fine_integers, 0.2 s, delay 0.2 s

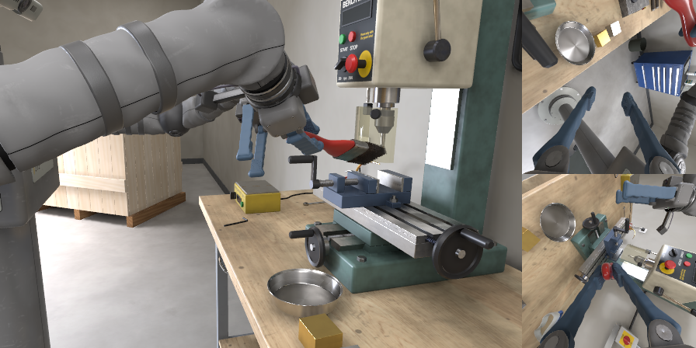R 562 -374 349, 60 63 -49, 1 61 79, 13. L 526 -168 278, -26 -60 -76, -51 -58 63, 54. Camera 320 -916 418, 28 94 -21, 96 -29 1
56196,-37445,34933,3924,22803,11147,1266,52567,-16786,27784,23043,-7810,-763,5388

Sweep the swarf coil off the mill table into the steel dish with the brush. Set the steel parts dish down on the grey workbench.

50881,-34100,32154,-782,21229,10624,0,55376,-18955,31707,21544,-1710,-2952,6510
